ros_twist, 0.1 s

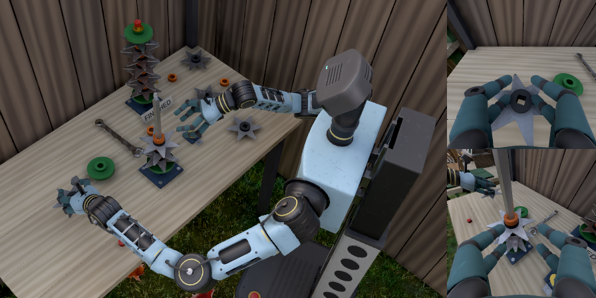R 526 -29 209, 72 49 -50, 57 -82 0, 50, tips 19 -33 131, 19 33 131, -19 33 131, -19 -33 131. L 723 307 128, 82 -26 -51, -31 -95 0, 28, tips 19 22 131, 19 -22 131, -19 -26 132, -19 25 132. Base. Camera 20 885 1429, 22 -57 -79, -90 -43 5

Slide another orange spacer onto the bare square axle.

right_twist: {linear: {x: 0.015, y: -0.147, z: -0.040}, angular: {x: 0.00, y: 0.00, z: -0.70}}
right_gripper: {position: 0.050}
right_thumb: {thumb_x: 0.000, thumb_y: 0.000, thumb_z: 0.000}
right_index: {index_x: 0.000, index_y: 0.000, index_z: 0.000}
right_middle: {middle_x: 0.000, middle_y: 0.000, middle_z: 0.000}
right_ring: {ring_x: 0.000, ring_y: 0.000, ring_z: 0.000}
left_twist: {linear: {x: -0.077, y: -0.106, z: 0.163}, angular: {x: 0.00, y: 0.03, z: -0.72}}
left_gripper: {position: 0.028}
left_thumb: {thumb_x: 0.000, thumb_y: 0.000, thumb_z: 0.000}
left_index: {index_x: 0.000, index_y: 0.000, index_z: 0.000}
left_middle: {middle_x: 0.000, middle_y: 0.000, middle_z: 0.000}
left_ring: {ring_x: 0.000, ring_y: 0.000, ring_z: 0.000}
cmd_vel: {linear: {x: 0.000, y: 0.000}, angular: {z: 0.00}}
